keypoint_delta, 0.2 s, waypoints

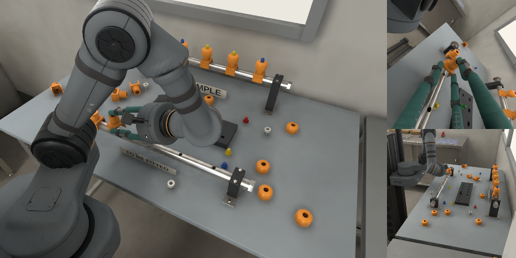R -208 481 503, -78 42 47, -35 -91 22, 43. Base. Camera 600, 0 71 70, 100 -1 0

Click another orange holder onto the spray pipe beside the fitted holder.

R500503500496490502504514497
